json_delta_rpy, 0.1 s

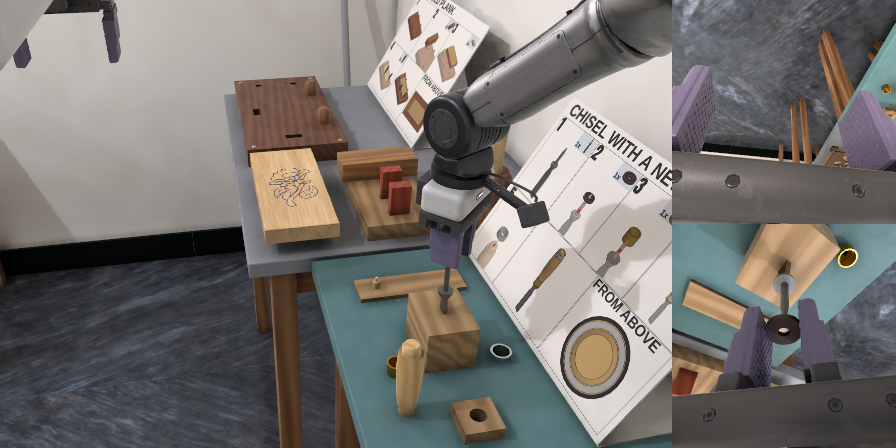R 260 -512 166, 0 0 -100, -70 71 0, 23. L 443 -71 387, 0 0 -100, 0 -100 0, 94. Camera -376 -237 623, 83 -17 -53, -19 -98 0

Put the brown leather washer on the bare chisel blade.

{"right": {"position": {"x": -0.1, "y": -0.1, "z": -4.7}, "grip": 0.00}}
